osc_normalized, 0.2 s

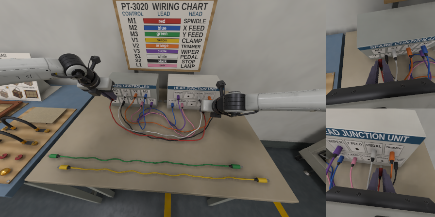R 597 -198 57, 65 5 -76, -1 -100 -7, 14. L 608 306 117, 50 -1 -87, -1 -100 0, 14. Base. Head 3 44. Camera 152 4 486, 72 4 -69, 5 -100 0

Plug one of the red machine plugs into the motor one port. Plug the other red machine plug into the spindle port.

[0.004, -0.005, -0.013, 0.000, 0.000, 0.000, 1.00, 0.008, -0.002, -0.008, 0.000, 0.000, 0.000, 1.00, 0.000, 0.000, 0.000, 0.000, 0.000]
